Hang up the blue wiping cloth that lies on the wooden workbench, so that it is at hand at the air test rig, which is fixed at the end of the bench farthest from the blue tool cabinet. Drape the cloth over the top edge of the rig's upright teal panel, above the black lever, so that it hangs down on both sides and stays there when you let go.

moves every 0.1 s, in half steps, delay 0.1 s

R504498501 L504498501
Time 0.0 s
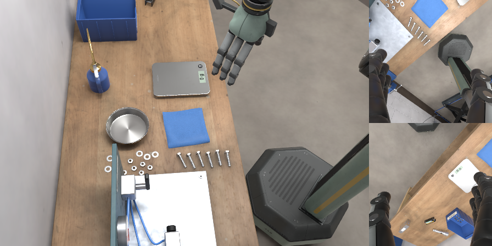C558 R579648476500600499436500423126t500425645i523574647m500574647r477574647e651577499 L541645385500600500564500577126t500576645i523426647m500426647r477426647e594572329

R504504501 L504502501
R504516499e497520497 L504516499e497518503
R504532499e499536498 L504534499e497536503
R504546501e498546499 L504544501e496544501
R504550501e495548503 L502548501e494546500
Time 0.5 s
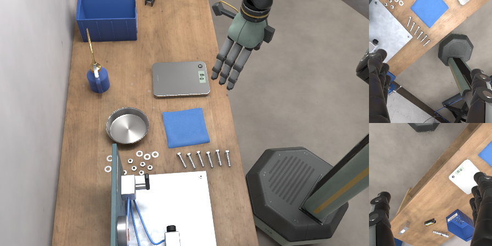C558 R579653476501600499436500423126t500425645i523574647m500574647r477574647e651581499 L541650384500600500564500577126t500576645i523426647m500426647r477426647e594575329

R504550501e495548503 L504548501e494546500
R504542499e496544499 L504542499e498542501
R504538499e497542497 L504538499e499540504
R504534499e497540495 L504532499e499538504
R504524499e499534489 L504522501e502532507
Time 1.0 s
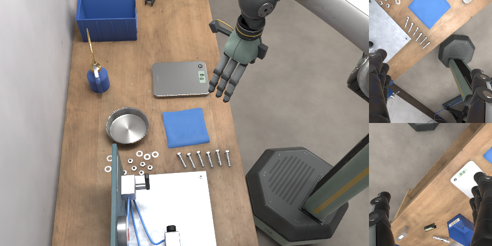C558 R579666476501600499436500423126t500425645i523574647m500574647r477574647e650593499 L541663384500600500564500577126t500576645i523426647m500426647r477426647e593587329

L504508501
hold
hold
hold
hold
L491516508500488500500t500497500i500503500m500503500r500503500e490498512
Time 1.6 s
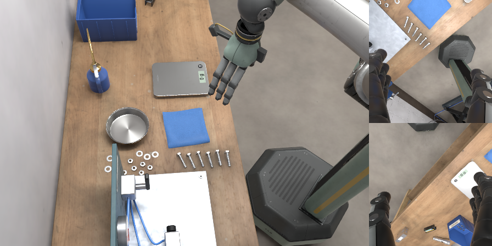C558 R579668476501600499436500423126t500425645i523574647m500574647r477574647e651597498 L541665385500600500564500577126t500576645i523426647m500426647r477426647e594591330

L481534515500476500500t500494500i500506500m500506500r500506500e481498522
L476544520500470500500t500491500i500509500m500509500r500509500e469504522
L475544522499470502500t500490500i500510500m500510500r500510500e458512517
L473546521499470502500t500490500i500510500m500510500r500510500
L473548521500472500500t500492500i500511500m500511500r500511500
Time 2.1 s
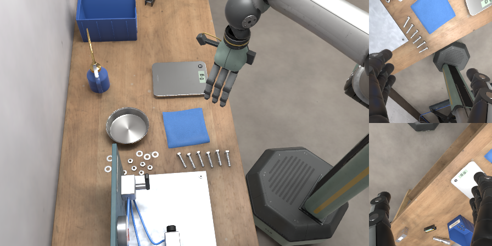C558 R579668476501600500436500423126t500425645i523574647m500574647r477574647e651597498 L535674388500600500547500588114t500567645i523435647m500435647r477435647e588592333

L471552523500472500500t500493500i500511500m500511500r500511500e448526521
L468554526499470502500t500494500i500511500m500511500r500511500e444532521
L467556528499470502500t500494500i500511500m500511500r500511500
L465558527499472502500t500493500i500511500m500511500r500511500
L465560527499472502500t500492499i500511500m500512500r500512500
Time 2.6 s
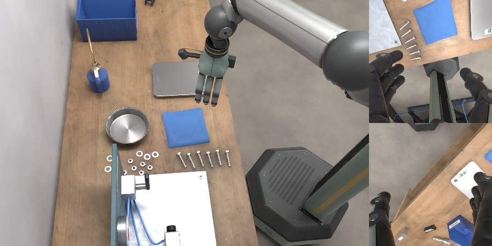C558 R579668476501600500436500423126t500425645i523574647m500574647r477574647e651597498 L526688395501600499521501598088t500557646i523451647m500451647r477451647e574599339

L463564529499470502500t500491499i500512500m500512500r500512500
L463562529502470501500t500490500i500512500m500512500r500512500
L463562527502472501500t500490500i500512500m500512500r500512500
L465560527499472502500t500490500i500512500m500512500r500512500
L466558526499470502500t500490500i500512500m500512500r500512500
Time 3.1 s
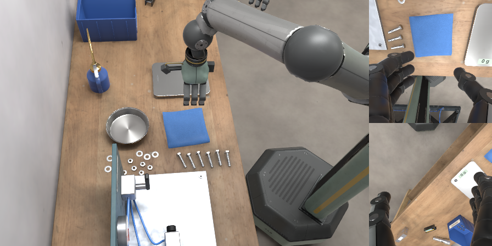C558 R579668476501600500436500423126t500425645i523574647m500574647r477574647e651597498 L514706403501600499494501600060t500546645i523468647m500468647r477468647e562606350

L468556524499470502500t500490500i500506500m500506500r500506500
L473556521499472502500t500489500i500505500m500505500r500505500
L477556521499472502500t500488500
L481554515502470501500t500487500
L484552512502470501500t500496499i500503499m500503499r500503499
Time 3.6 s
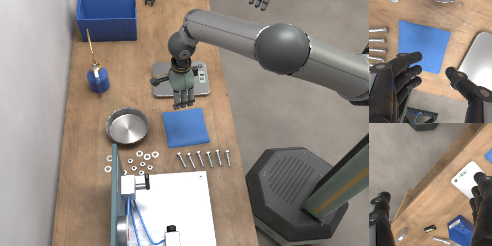C558 R579668476501600500436500423126t500425645i523574647m500574647r477574647e651597498 L506722409501600498467503594035t500532645i523479647m500479647r477479647e553615361

L487552509499472502500t500487496i500508498m500508498r500508498
L491550508499472502500t500498500i500500499m500499500r500499500
L494548507499470502500t500497500i500501500m500500499r500500499
L496544505500470500500i500496501m500496501r500496501
L501540502500472500500
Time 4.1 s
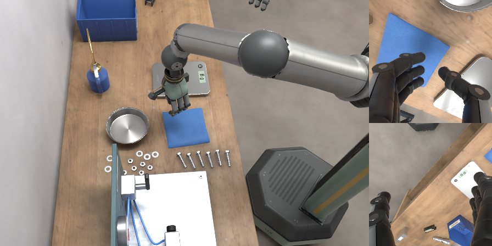C558 R579668476501600500436500423126t500425645i523574647m500574647r477574647e651597498 L501737411502600498443503582022t500522644i523482646m500482646r477482646e547625366

L502538501499472502500
L502536501499470502500
L504534499500470500500
L504526499500474500500
L502514501500484500500
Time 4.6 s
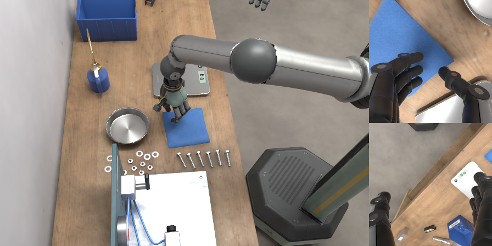C558 R579668476501600500436500423126t500425645i523574647m500574647r477574647e651597498 L501748412502600498423503563024t500522644i523480647m500480647r477480647e545632368

hold
hold
hold
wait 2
L506496500
hold
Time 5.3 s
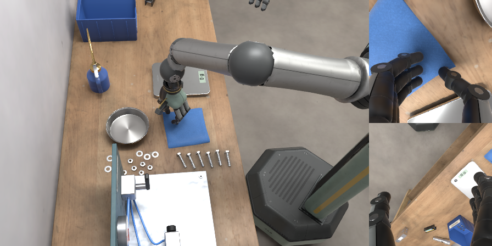C558 R579668476501600499436500423126t500425645i523574647m500574647r477574647e651597498 L501750412503600498418503558024t500522644i523480647m500480647r477480647e544634368

L504496499
hold
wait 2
L500500500499498502500
L496504501
L494506500500498500500
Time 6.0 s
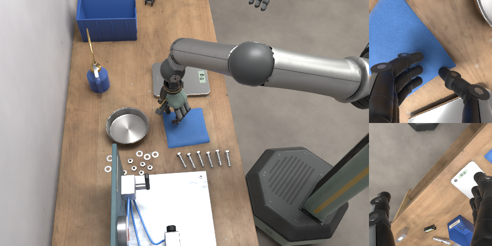C558 R579668476501600499436500423126t500425645i523574647m500574647r477574647e651597498 L501750412502600498418503557024t500522644i523480647m500480647r477480647e544634368

L496506501
L496506501
L496506501
L500506500
L502508499
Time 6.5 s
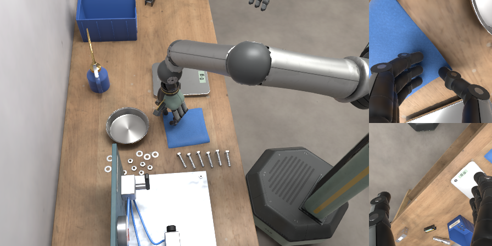C558 R579668476501600500436500423126t500425645i523574647m500574647r477574647e651597498 L499752412503600498417503556024t500522644i523480647m500480647r477480647e543636370

L504510499
L504510499
L502498501t500500501
L502496499
hold
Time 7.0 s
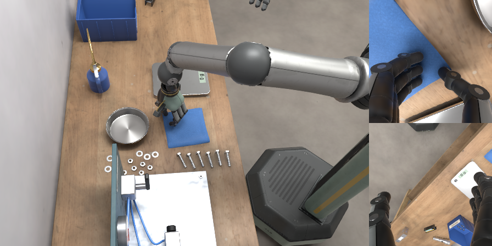C558 R579668476500600500436500423126t500425645i523574647m500574647r477574647e651597498 L499753412502600498417503556024t500521644i523480647m500480647r477480647e543636370

hold
Lt500501501
hold
L504500499t500501501
L504502499
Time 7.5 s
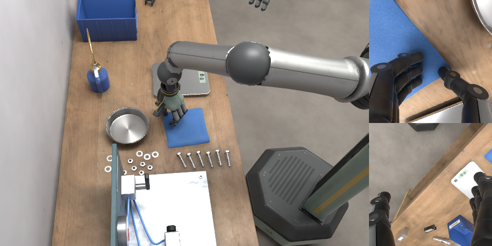C558 R579668476501600500436500423126t500425645i523574647m500574647r477574647e651597498 L499753412502600498417503556023t500521645i523480647m500480647r477480647e543636370

L504504499t500499500i500501500m500501500r500501500
Lt500496500i500504500m500504500r500505500
Lt500495500i500505500m500505500
L505504497t500495500i500505500m500505500r500505500
Lt500495500i500505500m500505500r500506500
Lt500495500i500505500m500505500r500506500
Lt500495500i500505500m500506500r500506500
